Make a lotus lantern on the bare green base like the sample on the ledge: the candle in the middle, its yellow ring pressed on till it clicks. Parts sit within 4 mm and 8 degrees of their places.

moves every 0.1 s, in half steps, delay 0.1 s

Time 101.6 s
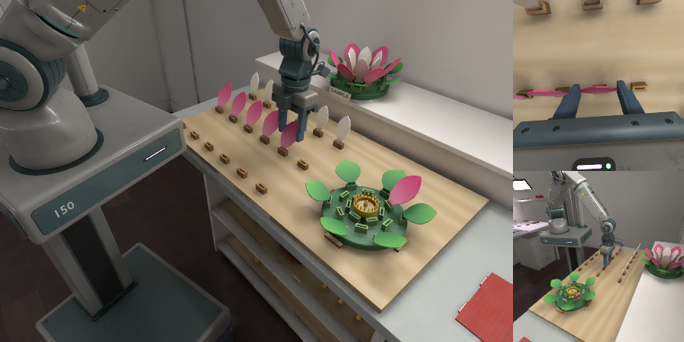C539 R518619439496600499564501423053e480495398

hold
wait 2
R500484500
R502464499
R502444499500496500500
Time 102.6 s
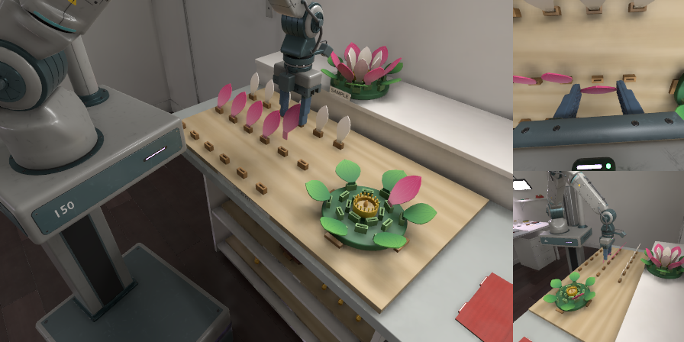C539 R521603438497600499570501428053e473486391

R559468437502480499500
R568492425500478500500
R572500420502478499500
R571504418502478499500
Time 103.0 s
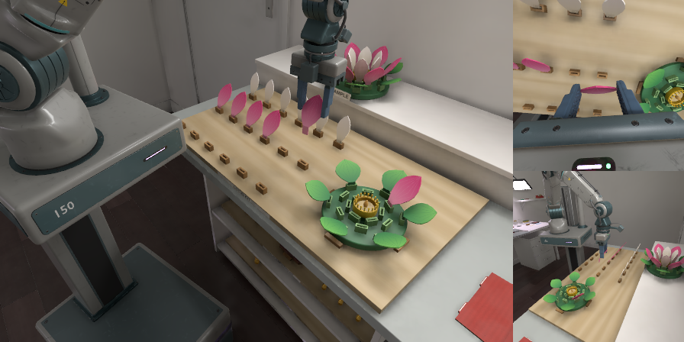C539 R531596427498600499579501438053e474487384

R572504417502478499500e526536445
R574504419502478499500e526542448
R572506420502478499500e524544453
R566516426502478499500
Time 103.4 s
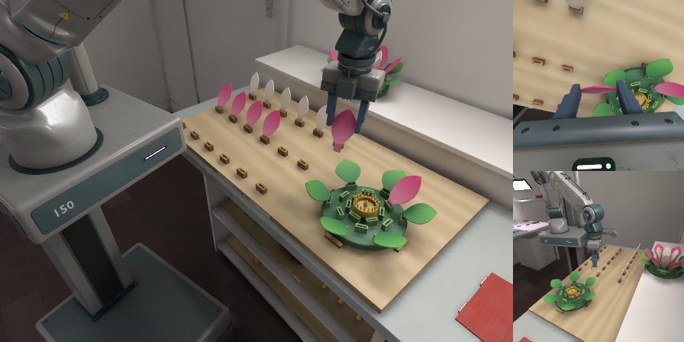C539 R548597407499600501588501453053e481497371

R560528435501480497500
R540542455501486497500
R520546475500490500500
R505538492
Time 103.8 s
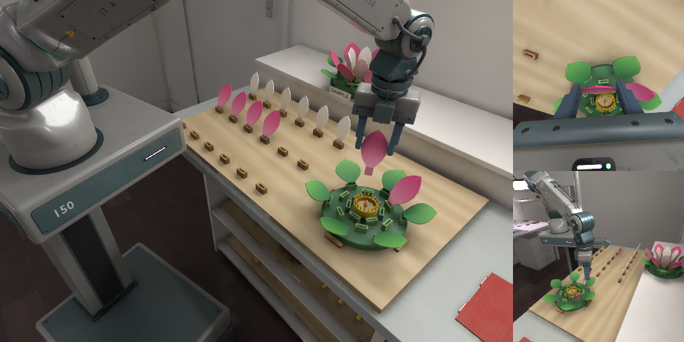C539 R559604396500600502593501464053e486507366

R502526499
R501512502
hold
hold
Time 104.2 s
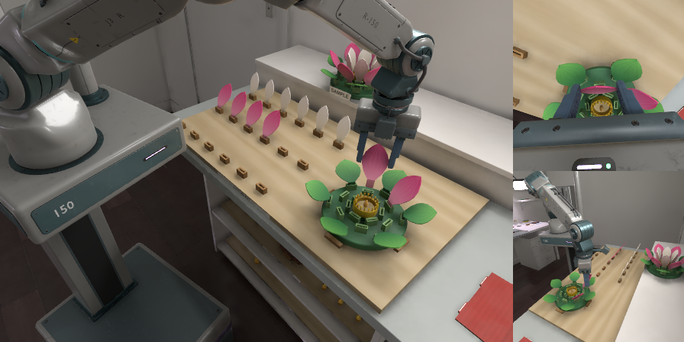C539 R559608395499600501594501466053e487509366

hold
R498502501505502497500
R498506501508502497500
R499508498506502498500
R499510498
